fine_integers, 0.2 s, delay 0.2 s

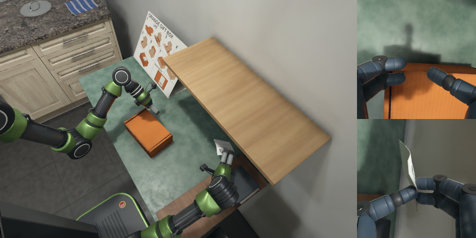R 678 -139 150, 77 57 -29, 26 14 96, 0, tips 0 -7 129, 12 7 130, -12 6 130. L 554 246 108, 31 -3 -95, 12 -99 7, 26, tips 0 22 130, 12 -21 131, -12 -21 131. Base. Camera 329 -291 925, 31 43 -85, 83 -56 1
67818,-13879,14954,10202,19282,14541,0,0,-689,12852,1152,667,12987,-1152,594,13030,55369,24644,10753,30494,1966,4863,2621,0,2221,12972,1151,-2098,13056,-1152,-2121,13054,0,0,0

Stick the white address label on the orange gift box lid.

61237,-6039,13370,12209,17435,11882,0,0,-250,12589,1151,277,12791,-1151,207,12821,55352,24664,10758,30490,1965,4872,2591,0,2215,12977,1151,-2073,13044,-1151,-2082,13118,-1,3,-2
